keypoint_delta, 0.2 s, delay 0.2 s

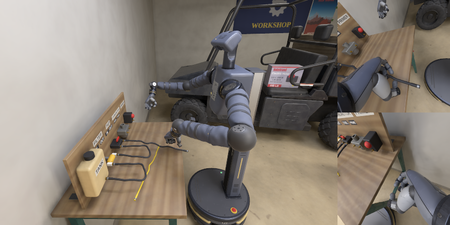R -150 580 1263, 45 64 -62, -88 42 -21, 10, tips 17 29 107, 17 65 108, 7 44 74, -10 40 66, -21 39 60. L 31 609 800, 19 98 6, 56 -6 -83, 11, tips 18 -29 106, 17 -66 108, 6 -43 74, -10 -40 66, -22 -39 59. Base. Camera 655, -1 44 90, 100 2 0

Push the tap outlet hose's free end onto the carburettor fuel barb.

R500500500504498501496502499t500500500i500501500m500500500r500500499l500500499 L527514505488502487516499489t500501500i500500500m500499500r500500499l500500500 B500500500
